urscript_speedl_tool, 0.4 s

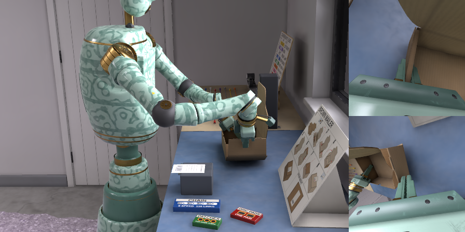R 243 585 1605, 3 88 48, -2 48 -88, 3. L 273 677 1925, 56 83 -7, -3 -7 -100, 9. Base. Camera 702, -1 28 96, 100 4 0

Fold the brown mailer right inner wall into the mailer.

speedl(in_tool([-0.001, -0.126, 0.053, 0.08, -0.01, -0.01]), a=5) # right
rq_move(179) # right
speedl(in_tool([0.000, 0.002, 0.000, 0.12, 0.01, 0.08]), a=5) # left
rq_move(254) # left
set_base([0.000, 0.000, 0.000])
